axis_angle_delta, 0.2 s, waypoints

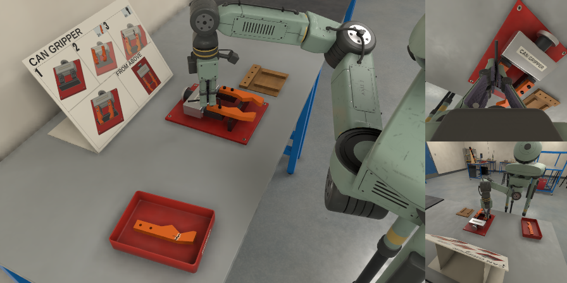R 684 -87 101, 0 0 -100, 73 -68 0, 3. Base. Camera 185 507 712, 44 -55 -71, -79 -62 -2

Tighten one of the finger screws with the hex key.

position: 0.5 -0.6 -0.1; rotation: 0.00 0.00 -1.00 12.9; gripper: 0.0
base: 0.0 0.0 0.0
